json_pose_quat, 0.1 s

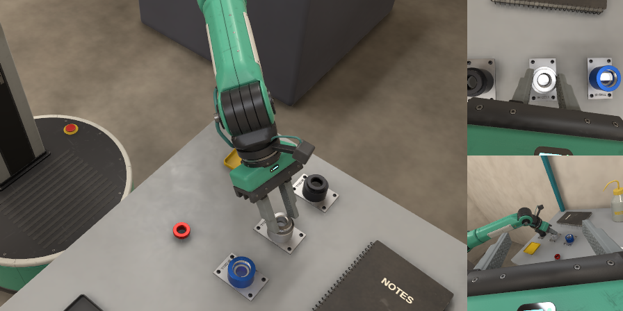R 569 -324 318, 74 67 -7, 64 -73 -22, 110. L 850 0 47, 49 -9 -87, -18 -98 0, 35. Camera 1087 -477 845, -37 51 -77, 78 62 4
{"right": {"position": [0.569, -0.324, 0.318], "rotation": [0.315, -0.708, -0.185, -0.604], "gripper": 0.110}, "left": {"position": [0.850, 0.000, 0.047], "rotation": [0.021, 0.962, -0.088, 0.258], "gripper": 0.035}}

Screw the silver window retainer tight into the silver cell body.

{"right": {"rotation": [0.315, -0.708, -0.185, -0.605]}, "left": {"position": [0.848, 0.001, 0.045], "rotation": [0.062, 0.934, -0.252, 0.246], "gripper": 0.029}}
